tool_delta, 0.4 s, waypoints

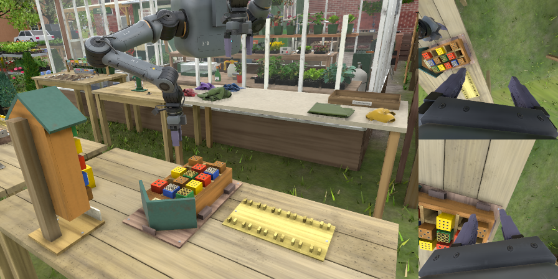R -162 479 1171, 0 100 0, 10 0 100, 48. L 119 131 1261, 0 100 0, 87 0 49, 94. Base. Camera 657, -2 38 93, 100 5 0

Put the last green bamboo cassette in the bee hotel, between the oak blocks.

R499500500500500500500 L499500500500500500500 B474477532
